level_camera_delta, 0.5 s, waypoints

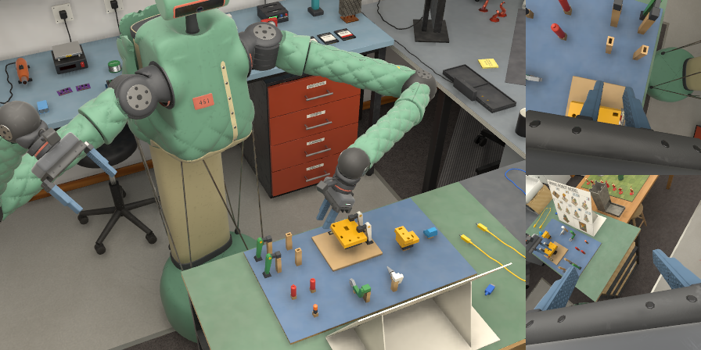R -401 846 970, 68 67 -29, -44 6 -90, 110. L 126 1256 1266, -39 91 -16, -37 0 93, 30. Base. Camera 1395, -3 65 76, 100 4 0

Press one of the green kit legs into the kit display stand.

R500500500500500500500 L348520490500500499500 B500500500
